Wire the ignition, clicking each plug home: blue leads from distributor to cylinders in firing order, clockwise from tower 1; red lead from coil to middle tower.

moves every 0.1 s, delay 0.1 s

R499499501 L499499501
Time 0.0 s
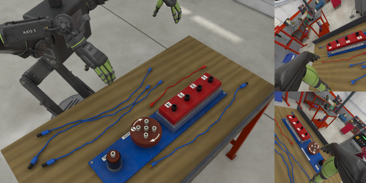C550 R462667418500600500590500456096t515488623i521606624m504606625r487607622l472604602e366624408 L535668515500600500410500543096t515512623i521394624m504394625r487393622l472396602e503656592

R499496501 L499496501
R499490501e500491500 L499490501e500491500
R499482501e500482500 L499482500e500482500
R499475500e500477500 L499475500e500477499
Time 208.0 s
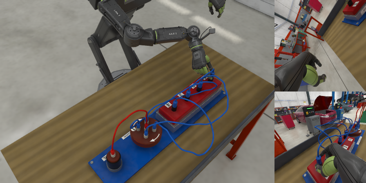C550 R591714462564572472462499408015t516528623i515571626m507543568r490540559l478540555e493679492 L615696567525594522434500575017t515475624i515431625m507457574r490460566l479461560e601652651

R498498499501500499500t499498501i500499500r500500505l501499503
Rm500500502r500500504
Rm500500502r500500502l500500502
Rt500504500i501492499m500500504r500500502
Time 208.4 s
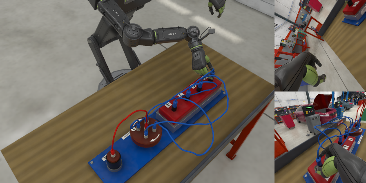C550 R590713461565571473462500408017t515525624i515570626m507543571r490540565l479539559e493678491 L615696568525594522434500575017t515475624i515431625m507457574r490460566l479461560e601652651

Rt500505500
Rt500505500
Rt500504500i500496500
Rt500504500i500501500
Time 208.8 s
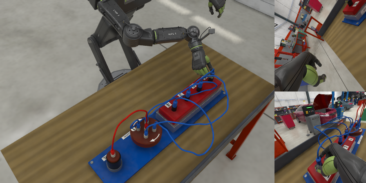C550 R590714461565571473462500408008t515530624i515563626m507543574r490540566l478539560e493678491 L615696567525594522434500575017t515475624i515431625m507457574r490460566l479461560e601652651

Rt500504500
Rt500508498i501491498m499500499
Rt502523491i504474490m500500497r500500497l501501498
Rt504531486i506466484
Rt504531485m500500497r500500497l501500497
R498499501t504533484i507466483m500500497r500500497l501500497
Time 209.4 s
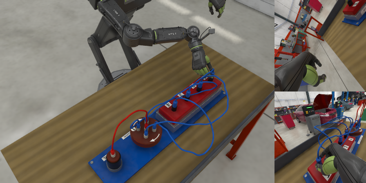C550 R591714461565571473462500408004t515533624i515561625m507543572r490540564l479540558e493678491 L615696567525594522434500575017t515475624i515431625m507457574r490460566l479461560e601652651

Ri507466482m500500497r500500497
Rt504534484i507465482m500500497r500500497l500500498
Rt504534483i507464481m500500497r500500497l500500498
Rt504535482i507463480m500500497l500500498
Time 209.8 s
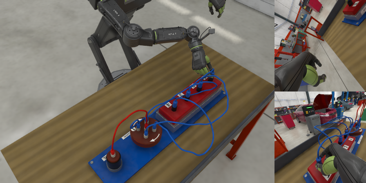C550 R591714461565571473462500408004t515534624i516562625m507544568r490540560l479540554e493678492 L615696567525594522434500575017t515475624i515431625m507457574r490460566l479461560e601652651

Rt505536481i508462479m500500497r500501497l500501498
R499502501t505537480i508462478m500500497l500501498
R500505502i508461477
R500510502t505539478i509459475m500501498r499501499l500501499
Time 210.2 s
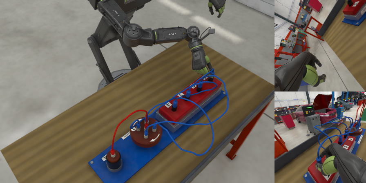C550 R591714462565571473461500408003t516535623i516562625m507544564r491541557l479541552e493678492 L615696568525594522434500575017t515475624i515431625m507457574r490460566l479461560e601652651

R500514502t505540477i509457473l500501499
R500518502t504539478r499501499
R501520501t504539477i509456474r500502499
R500519502
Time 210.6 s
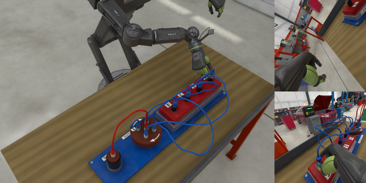C550 R591715462566569472461499408002t518537623i516564625m507545563r490542556l478542551e494679493 L614696568525594522434500575017t515475624i515431625m507457574r490460566l479461560e601652650

R499519502
R498519501
R497518501
R498518500
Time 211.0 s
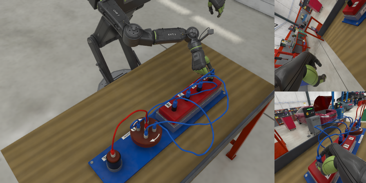C550 R591715462566569471462499408002t519538622i516565625m507545563r490543556l478542551e494680493 L614696568525594522434500575017t515475624i515431625m507457574r490460566l479461560e601652650

hold
R499518500
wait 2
R500519502
R501520503
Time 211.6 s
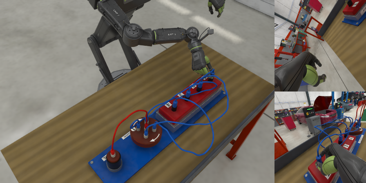C550 R591715462566569471461498408002t518538622i516565625m507545563r490543556l478542551e494680493 L614696568525594522434500575017t515475624i515431625m507457574r490460566l479461560e601652650

R501520503
hold
hold
R502520504
R503520505
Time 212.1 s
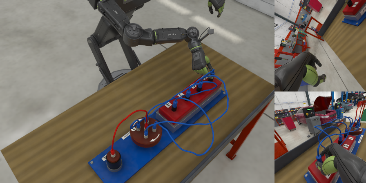C550 R591715463566569471461498408001t519540622i516566625m507545563r490543556l478542551e494680494 L614696568525594522434500575017t515475624i515431625m507457574r490460566l479461560e601652650

R503520506t503534479
R501519505
hold
R500519504
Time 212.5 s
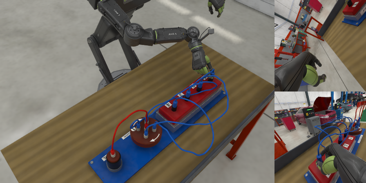C550 R591715463566569470461498408000t519542621i516569625m507545563r490543556l478542551e495680494 L614696568525594522434500575017t515475624i515431625m507457574r490460566l479461560e601652650

hold
R501519503
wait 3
R503519504
R504520505
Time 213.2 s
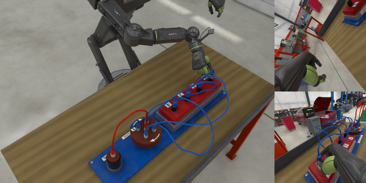C550 R592715463566569470461497408000t519542621i516569625m507545563r490543556l478542551e495680494 L614696568525594522434500575017t515475624i515431625m507457574r490460566l479461560e601652650

R504520506
R503520506504498501500
R502519506t502531481
R501519505
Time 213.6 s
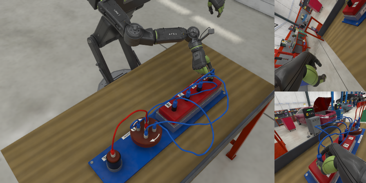C550 R592715464566569470461497408000t519543620i516570625m507545563r490543556l478542551e495680495 L614696568525594522434500575017t515475624i515431625m507457574r490460566l479461560e601652650

hold
R502519504
hold
hold
hold
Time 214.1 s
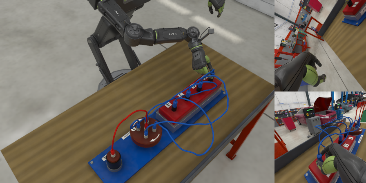C550 R592715464566569470461497408000t519544620i516571625m507545563r490543556l478542551e495680494 L614696568525594522434500575017t515475624i515431625m507457574r490460566l479461560e601652650

R504520506
R505520507
R505520508
R504520508
R502519507
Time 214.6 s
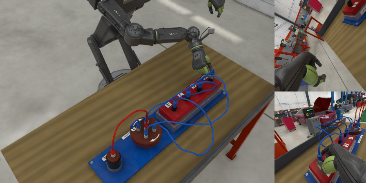C550 R592716464566569470461497408000t518546620i516573625m507545563r490543556l478542551e496680495 L614696568525594522434500575017t515475624i515431625m507457574r490460566l479461560e601652650

R501519506
R502519505
hold
hold
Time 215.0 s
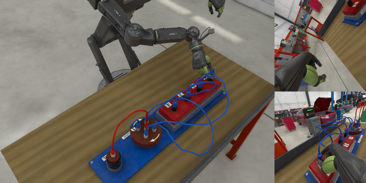C550 R592716464566569470461497408000t519546619i516573625m507545563r490543556l478542551e496680495 L614696568525594522434500575017t515475624i515431625m507457574r490460566l479461560e601652650

hold
R504519507
R506520508
R505520509
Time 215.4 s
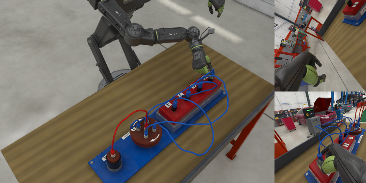C550 R592716464565569469461497408000t518547619i516574625m507545563r490543556l478542551e496680496 L614696568525594522434500575017t515475624i515431625m507457574r490460566l479461560e601652650

R504520509t502526484
R503519508
R502519508
R502519507
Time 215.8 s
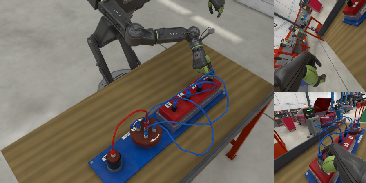C550 R592716465565569469461496408000t519549619i516576625m507545563r490543556l478542551e496680496 L614696568525594522434500575017t515475624i515431625m507457574r490460566l479461560e601652650

R503519506
hold
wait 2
R504519508
R505520510
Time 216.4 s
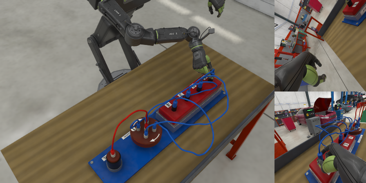C550 R593716465565569469461496408000t519550618i516576625m507545563r490543556l478542551e496681496 L614696568525594522434500575017t515475624i515431625m507457574r490460566l479461560e601652650

R505520510
R504520510e502502503
R503519509e501503502
R502519508
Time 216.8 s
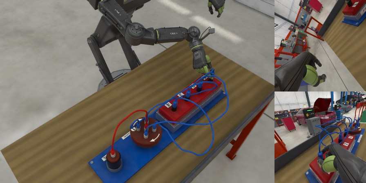C550 R593716465565569469461496408000t519552618i516579625m507545563r490543556l478542551e497680496 L614696568525594522434500575017t515475624i515431625m507457574r490460566l479461560e601652650

hold
R503518508
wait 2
R498507499
R494497492
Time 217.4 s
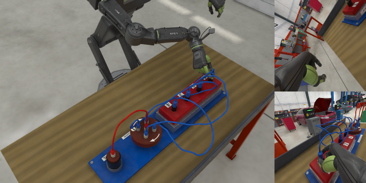C550 R593716465565569469461496408000t519552618i516579625m507545563r490543556l478542551e496680495 L614696568525594522434500575017t515475624i515431625m507457574r490460566l479461560e601652650

R494497491
Rt504527481i509446475
R496500498t505531478i509449476
hold
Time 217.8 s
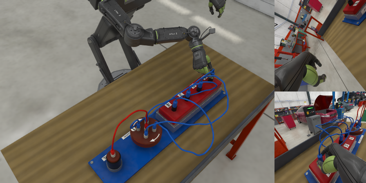C550 R592715464565571473462499407000t517544621i515571625m507545563r490543556l478542551e494679493 L615696568525594522434500575017t515475624i515431625m507457574r490460566l479461560e601652651

hold
R497502500
R498505501t506533477i509451477
R498510501
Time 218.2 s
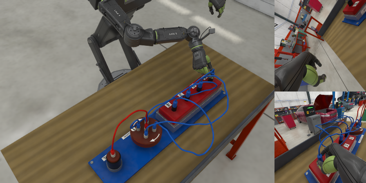C550 R592715464566571473462500407000t517545620i515571625m507545563r490543556l478542551e494679493 L615696568525594522434500575017t515475624i515431625m507457574r490460566l479461560e601652650

R498515501
R498518500
R499521500t503528482i510447473
R499521501
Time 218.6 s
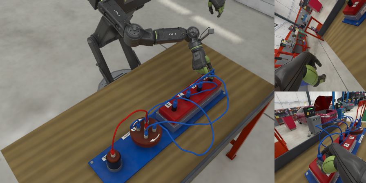C550 R592716464566569472462498407000t519546620i516572625m507545563r490543556l478542551e495680494 L614696568525594522434500575017t515475624i515431625m507457574r490460566l479461560e602652650

R498521501
R497521501
hold
R497520500
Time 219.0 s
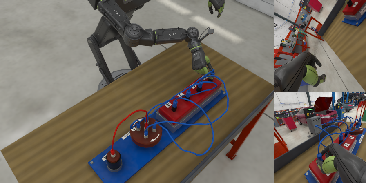C550 R592717464566569471462498407000t520545620i516572625m507545563r490543556l478542551e494681494 L614696568525594522434500575017t515475624i515431625m507457574r490460566l479461560e601652650

R498516500
hold
hold
hold
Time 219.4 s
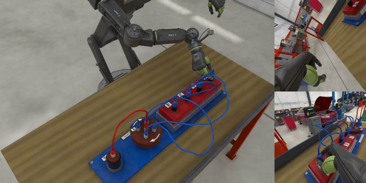C550 R592717464566569471462498407000t520545620i516571625m507545563r490543556l478542551e494681494 L614696568525594522434500575017t515475624i515431625m507457574r490460566l479461560e602652650

R498506499
R498497499e500494497
R498497499
hold
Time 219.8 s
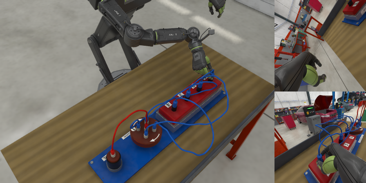C550 R592716464565571473462499407000t517544621i515571625m507545563r490543556l478542551e494679493 L615696567525594522434500575017t515475624i515431625m507457574r490460566l479461560e602652650

Rt505531480i510449474
hold
Rt504525486i507460484
R497500500t501509496i502485497
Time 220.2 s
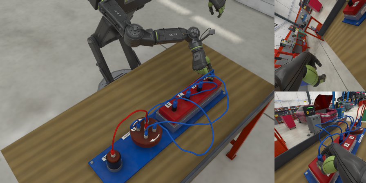C550 R592716464565571473462499407000t517543621i515570625m507545563r490543556l478542551e494679493 L615696568525594522434500575017t515475624i515431625m507457574r490460566l479461560e601652650

Rt500499500i500501500
R494498501t499498500i499505500
R489492501501499500500t499497500i499506500
R480484499501497500500
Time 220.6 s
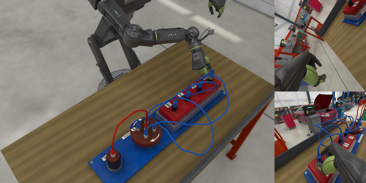C550 R590715464565571474463500407005t517539622i515574626m507545563r490543556l478542551e492679491 L615696568525594522434500575017t515475624i515431625m507457574r490460566l479461560e601652651

R472477497500494500500i500501499
R464472496500490500500t499490501i500496499m500499504r500498504l500500502
R459468496500487500500t499488502i500495500m500499507r500499503l500499503e450485469
R455467497500484500500t499488502m500499508r500498507l501497504
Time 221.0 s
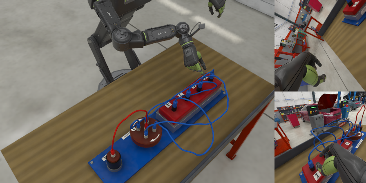C550 R576704463568571483475500403012t516531623i514572625m507544567r490542558l478541553e475676480 L615696567525594522434500575017t515475624i515431625m507457574r490460566l479461560e601652651

R452469499501481500500t500493502m500500506l501498505
R450473502501480499500t500496501m500500502r500500504l500500503
R448479505500480499500m499500502r500500502l500500503
R447491508500480500500t500499500m499500502r500500502e427485497
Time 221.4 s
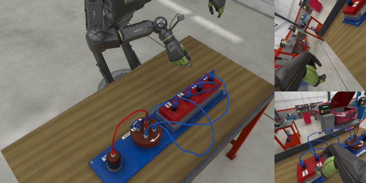C550 R555693464571571502503500400018t515524624i515571625m507543572r490541564l478540557e446670472 L615696567525594522434500575017t515475624i515431625m507457574r490460566l479461560e601652651

R449502509501480500500
R455511508501482500500t500499500r500500502l500500501
R464517506501485499500r500499501
R473518504501489499500
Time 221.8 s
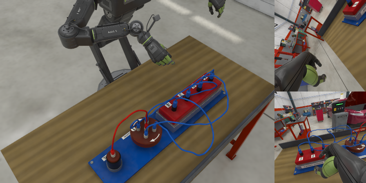C550 R536697468568571521529500404019t515523624i515571625m506543573r490541566l478539559e420666475 L614696567525594522434500575017t515475624i515431625m507457574r490460566l479461560e601652651

R480515502500492500500l501500501
R486508503500495500500
R491503503
R496500503
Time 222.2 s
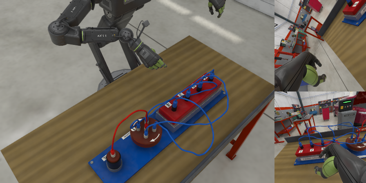C550 R529701469566570526537500407019t515523624i515571625m506543573r490540566l479539560e412665478 L615696567525594522434500575017t515475624i515431625m507457574r490460566l479461560e601652650

hold
hold
R499499500
hold
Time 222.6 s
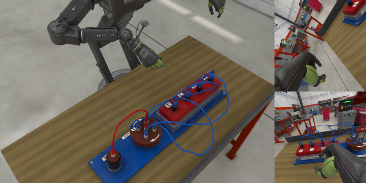C550 R529701469566570526537500407019t515523624i515571625m506543573r490540566l479539560e412665479 L615696567525594522434500575017t515475624i515431625m507457574r490460566l479461560e601652650

hold
hold
hold
hold
